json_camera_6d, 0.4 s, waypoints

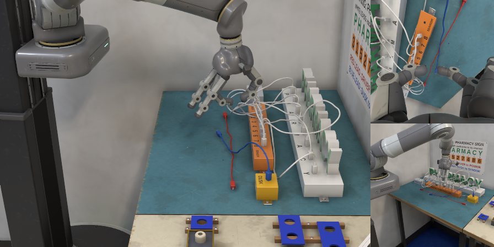R 147 -62 1704, 13 86 50, -94 26 -20, 21, tips 0 -23 158, 30 125 157, 0 21 160, -30 125 156. Base. Camera 1660, -3 -90 -44
{"arm": {"position": [0.147, -0.062, 1.704], "rotation": [0.301, 0.446, -0.843, -0.945, 0.259, -0.201], "gripper": 0.021, "thumb": [0.000, -0.023, 0.158], "index": [0.030, 0.125, 0.157], "middle": [0.000, 0.021, 0.160], "ring": [-0.030, 0.125, 0.156]}, "base": [0.000, 0.000, 0.000]}

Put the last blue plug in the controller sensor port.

{"arm": {"position": [0.104, -0.024, 1.846], "rotation": [0.271, 0.413, -0.870, -0.962, 0.105, -0.250], "gripper": 0.021, "thumb": [0.000, -0.023, 0.158], "index": [0.030, 0.125, 0.156], "middle": [0.000, 0.022, 0.160], "ring": [-0.030, 0.125, 0.156]}, "base": [0.000, 0.000, 0.000]}
